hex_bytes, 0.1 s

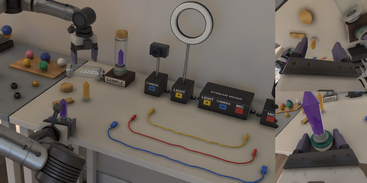R -221 805 1218, 24 14 96, 97 0 -24, 67. L -179 679 1510, 0 100 -1, 88 0 48, 74. Base. Camera 828, 3 48 88, 100 -6 0

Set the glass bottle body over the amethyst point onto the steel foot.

8008008008008008004858B48D98217F98085CF359800800800
